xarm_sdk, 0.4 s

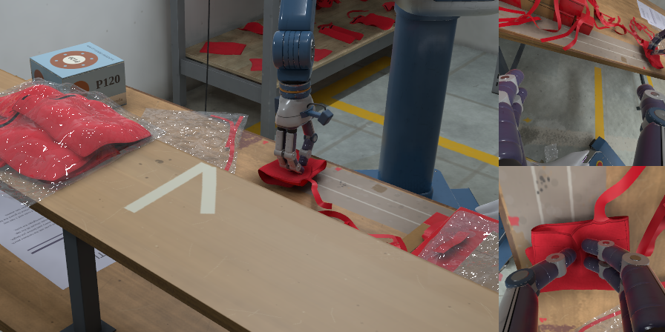R 601 -445 795, 7 7 -100, 73 -69 0, 6, tips 0 -15 145, 12 8 146, -12 9 146. L 642 36 911, 43 -70 -57, -66 -68 33, 126, tips 0 75 145, 12 -74 147, -12 -74 147. Camera 2009 -675 1598, -87 8 -49, 9 100 2
right.set_servo_cartesian([600.9, -445.1, 794.6, 179.8, -5.7, 46.6])
right.set_gripper_position(43)
right.move_thumb(0.0, -15.1, 144.8)
right.move_index(11.5, 7.8, 146.2)
right.move_middle(-11.5, 9.0, 145.8)
left.set_servo_cartesian([641.6, 36.4, 910.9, 150.2, -48.7, -21.0])
left.set_gripper_position(850)
left.move_thumb(0.0, 75.1, 145.4)
left.move_index(11.5, -74.1, 146.5)
left.move_middle(-11.5, -74.1, 146.5)

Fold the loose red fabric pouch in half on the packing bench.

right.set_servo_cartesian([600.9, -445.1, 794.5, 179.8, -5.7, 46.6])
right.set_gripper_position(136)
right.move_thumb(0.0, -18.9, 145.8)
right.move_index(11.5, 18.3, 146.9)
right.move_middle(-11.5, 18.1, 146.9)
left.set_servo_cartesian([641.8, 36.5, 911.1, 150.2, -48.7, -21.1])
